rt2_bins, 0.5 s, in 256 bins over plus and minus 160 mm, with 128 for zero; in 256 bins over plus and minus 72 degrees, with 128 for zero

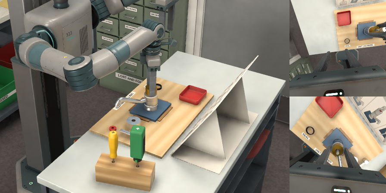R 554 -83 114, 0 0 -100, 62 -78 0, 57. L 486 160 253, 0 0 -100, 1 -100 0, 63. Camera 1344 -1508 1150, -42 72 -55, 86 51 1

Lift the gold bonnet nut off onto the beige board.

0 128 128 128 128 128 23 141 128 128 128 128 128 128 129
